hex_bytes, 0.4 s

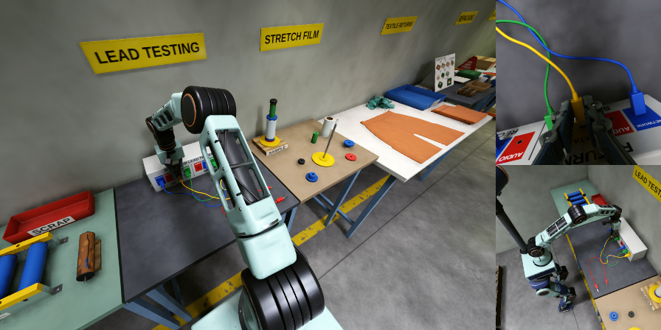R -314 610 580, -1 100 2, -86 0 -51, 16. Base. Camera 683, 0 68 73, 100 0 0

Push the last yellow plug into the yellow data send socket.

6EC80380C800800800FFF7FC800800
